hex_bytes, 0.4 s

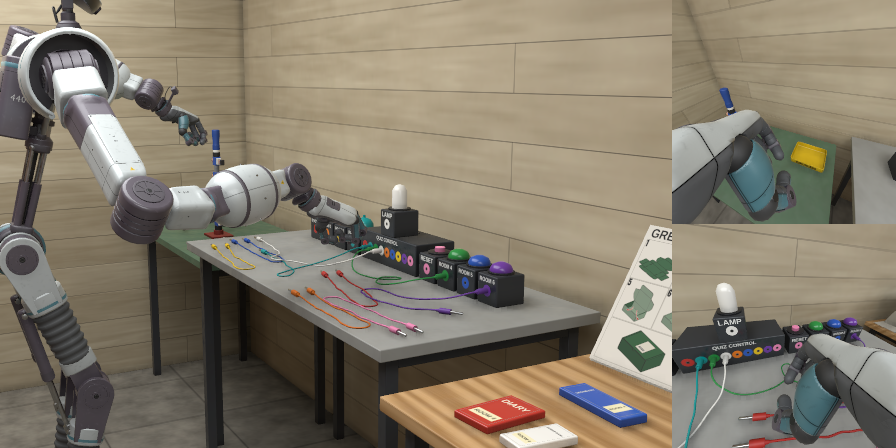R 15 452 2244, 7 88 47, 99 -2 -11, 10, tips 24 37 133, 26 80 135, 9 54 93. L -489 250 3032, 43 88 -18, -39 0 -92, 10, tips 25 -36 133, 26 -80 136, 8 -54 93. Base. Camera 553, 0 17 98, 100 1 0

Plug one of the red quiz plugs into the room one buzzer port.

7208127C28AD812706EA8800800800800800800800800800800800800800800800EA3800800800800800800800800800800800800
